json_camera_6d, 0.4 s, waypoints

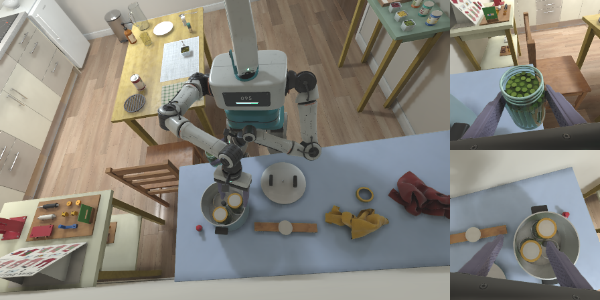R 37 199 900, 7 70 71, -91 -24 33, 86. L -62 31 1171, -67 41 62, -9 -87 48, 77. Base. Camera 1161, -19 -46 -87
{"right": {"position": [0.037, 0.199, 0.900], "rotation": [-0.401, 0.674, -0.620, -0.913, -0.244, 0.326], "gripper": 0.086}, "left": {"position": [-0.062, 0.031, 1.171], "rotation": [-0.736, -0.268, -0.621, -0.087, -0.873, 0.479], "gripper": 0.077}, "base": [0.000, 0.000, 0.000]}

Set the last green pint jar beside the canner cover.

{"right": {"position": [0.044, 0.209, 0.898], "rotation": [-0.243, 0.638, -0.730, -0.965, -0.080, 0.251], "gripper": 0.086}, "left": {"position": [0.077, 0.065, 1.162], "rotation": [-0.733, -0.308, -0.607, -0.015, -0.884, 0.467], "gripper": 0.068}, "base": [0.000, 0.000, 0.000]}
